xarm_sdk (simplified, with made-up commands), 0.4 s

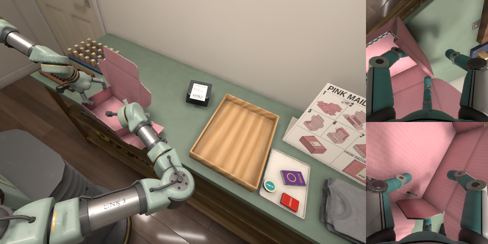R 545 -74 37, 43 50 -75, 88 -6 47, 89, tips 0 -44 145, 47 27 147, -51 30 147. L 531 136 80, 40 6 -91, 2 100 7, 81, tips 0 51 147, 45 -20 146, -41 -22 146. Base. Camera 198 -498 680, 54 25 -80, 50 -87 7
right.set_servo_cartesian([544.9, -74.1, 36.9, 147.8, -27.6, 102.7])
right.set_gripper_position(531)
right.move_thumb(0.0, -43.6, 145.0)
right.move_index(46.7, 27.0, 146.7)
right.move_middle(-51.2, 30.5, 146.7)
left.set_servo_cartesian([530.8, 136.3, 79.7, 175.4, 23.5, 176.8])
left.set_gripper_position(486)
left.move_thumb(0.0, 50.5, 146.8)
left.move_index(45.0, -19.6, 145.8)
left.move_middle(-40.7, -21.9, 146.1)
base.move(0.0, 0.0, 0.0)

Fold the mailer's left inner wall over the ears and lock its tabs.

right.set_servo_cartesian([545.3, -76.2, 26.8, 147.5, -26.6, 102.8])
right.set_gripper_position(589)
right.move_thumb(0.0, -60.5, 146.9)
right.move_index(48.7, 28.0, 146.7)
right.move_middle(-48.8, 27.7, 146.8)
left.set_servo_cartesian([531.2, 140.7, 57.4, 176.0, 24.0, 180.1])
left.set_gripper_position(491)
left.move_thumb(0.0, 51.1, 146.9)
left.move_index(42.1, -20.7, 146.7)
left.move_middle(-44.2, -23.4, 146.9)
base.move(0.0, 0.1, 0.0)
